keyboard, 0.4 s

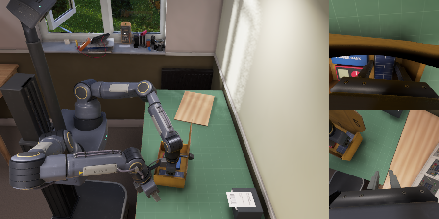R -17 883 570, 34 94 1, 42 -14 -90, 28. L 57 1062 805, 0 100 0, -14 0 -99, 63. Base. Camera 1078, 1 62 78, 100 -2 0

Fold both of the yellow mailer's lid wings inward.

L> r43
